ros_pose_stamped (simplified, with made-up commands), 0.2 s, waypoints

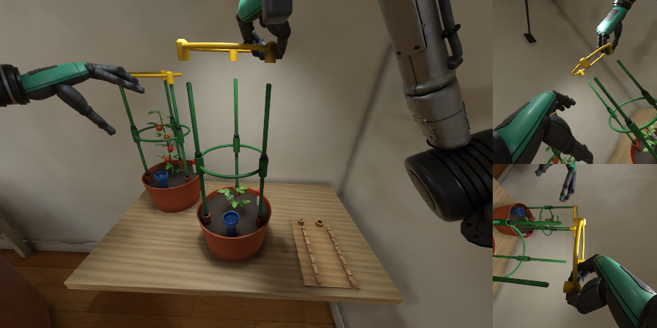R 570 -80 601, 70 -38 -61, 58 80 16, 16, tips 15 30 124, 24 60 125, 6 61 125, -10 43 56, -22 42 51. L 586 231 492, 48 -53 -70, -48 52 -71, 95, tips 15 9 124, 21 -101 126, 4 -102 125, -13 -103 122, -28 -101 104. Base. Head -4 19. Camera 174 -6 575, 87 -7 -49, -7 -100 1
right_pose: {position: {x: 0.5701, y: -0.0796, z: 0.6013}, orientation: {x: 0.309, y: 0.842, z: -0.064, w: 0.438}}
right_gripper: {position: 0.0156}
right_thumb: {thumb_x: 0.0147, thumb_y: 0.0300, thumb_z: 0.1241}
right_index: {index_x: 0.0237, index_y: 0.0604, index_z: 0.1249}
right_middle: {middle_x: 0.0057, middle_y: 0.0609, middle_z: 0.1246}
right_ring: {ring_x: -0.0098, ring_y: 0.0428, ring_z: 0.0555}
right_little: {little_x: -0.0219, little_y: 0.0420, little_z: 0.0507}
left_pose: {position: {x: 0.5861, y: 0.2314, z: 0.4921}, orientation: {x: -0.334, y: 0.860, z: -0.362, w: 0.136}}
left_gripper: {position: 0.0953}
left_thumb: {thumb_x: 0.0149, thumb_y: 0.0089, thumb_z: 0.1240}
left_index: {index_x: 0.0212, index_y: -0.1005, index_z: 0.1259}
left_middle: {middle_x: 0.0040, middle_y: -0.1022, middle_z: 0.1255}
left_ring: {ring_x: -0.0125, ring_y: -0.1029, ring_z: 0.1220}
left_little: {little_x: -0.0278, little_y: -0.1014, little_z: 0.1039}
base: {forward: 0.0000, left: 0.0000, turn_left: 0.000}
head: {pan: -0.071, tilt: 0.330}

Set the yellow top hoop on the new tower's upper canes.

right_pose: {position: {x: 0.5703, y: -0.0796, z: 0.5918}, orientation: {x: 0.313, y: 0.842, z: -0.067, w: 0.434}}
right_gripper: {position: 0.0009}
right_thumb: {thumb_x: 0.0170, thumb_y: 0.0429, thumb_z: 0.1208}
right_index: {index_x: 0.0226, index_y: 0.0544, index_z: 0.1230}
right_middle: {middle_x: 0.0055, middle_y: 0.0541, middle_z: 0.1219}
right_ring: {ring_x: -0.0099, ring_y: 0.0430, ring_z: 0.0552}
right_little: {little_x: -0.0215, little_y: 0.0420, little_z: 0.0507}
left_pose: {position: {x: 0.5861, y: 0.2313, z: 0.4922}, orientation: {x: -0.334, y: 0.860, z: -0.362, w: 0.136}}
left_gripper: {position: 0.0950}
left_thumb: {thumb_x: 0.0149, thumb_y: 0.0089, thumb_z: 0.1243}
left_index: {index_x: 0.0212, index_y: -0.1026, index_z: 0.1258}
left_middle: {middle_x: 0.0040, middle_y: -0.1023, middle_z: 0.1254}
left_ring: {ring_x: -0.0125, ring_y: -0.1030, ring_z: 0.1220}
left_little: {little_x: -0.0278, little_y: -0.1016, little_z: 0.1041}
base: {forward: -0.0001, left: 0.0000, turn_left: 0.000}
head: {pan: -0.072, tilt: 0.332}
